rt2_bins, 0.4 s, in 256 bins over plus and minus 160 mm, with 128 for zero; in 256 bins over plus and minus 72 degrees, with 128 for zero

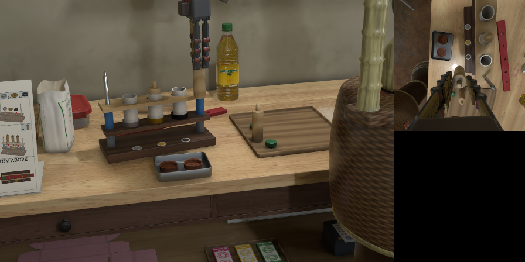R 538 291 285, -1 -1 -100, 99 -12 -1, 33. Camera -885 1020 742, 82 -42 -39, -46 -89 -3

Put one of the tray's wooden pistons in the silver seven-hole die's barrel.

0 161 190 150 127 128 128 209
